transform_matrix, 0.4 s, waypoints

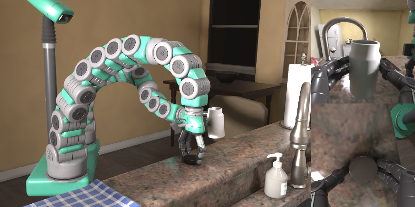R 523 -537 17, 0 0 -100, -36 93 0, 54, tips 0 -37 145, 12 35 146, -12 34 146. L 624 -418 110, 59 -81 5, -81 -59 -6, 52, tips 0 37 145, 12 -33 146, -12 -33 146. Camera 305 -1628 430, 8 98 -20, 100 -8 2
right matrix: -0.931 -0.365 0.002 0.523 -0.365 0.931 0.003 -0.537 -0.003 0.002 -1.000 0.017; gripper: 0.054; thumb: 0.000 -0.037 0.145; index: 0.012 0.035 0.146; middle: -0.012 0.034 0.146
left matrix: -0.078 -0.807 0.585 0.624 0.004 -0.587 -0.809 -0.418 0.997 -0.061 0.049 0.110; gripper: 0.052; thumb: 0.000 0.037 0.145; index: 0.012 -0.033 0.146; middle: -0.012 -0.033 0.146

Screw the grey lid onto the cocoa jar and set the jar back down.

right matrix: -0.931 -0.365 0.003 0.523 -0.365 0.931 0.003 -0.537 -0.004 0.001 -1.000 0.052; gripper: 0.080; thumb: 0.000 -0.050 0.145; index: 0.012 0.048 0.146; middle: -0.012 0.048 0.146
left matrix: -0.079 -0.807 0.586 0.624 0.004 -0.588 -0.809 -0.418 0.997 -0.061 0.049 0.111; gripper: 0.037; thumb: 0.000 0.004 0.134; index: 0.012 -0.007 0.140; middle: -0.012 -0.005 0.138
